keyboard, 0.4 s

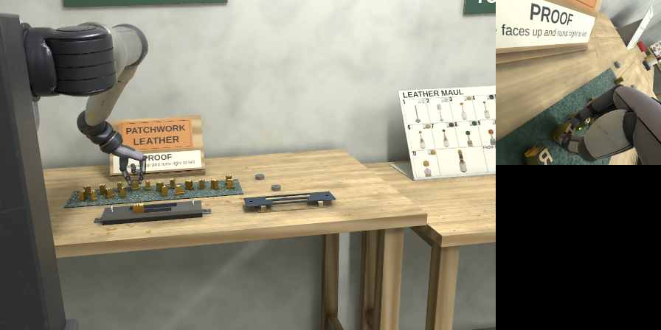R -322 408 1286, 0 100 0, 93 0 38, 5, tips 13 26 104, 13 50 105, 5 37 55, -8 34 49. Base. Camera 435, -1 28 96, 100 3 0

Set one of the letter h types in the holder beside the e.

> r21 x5 middle 0 1 -1 ring 0 1 -2
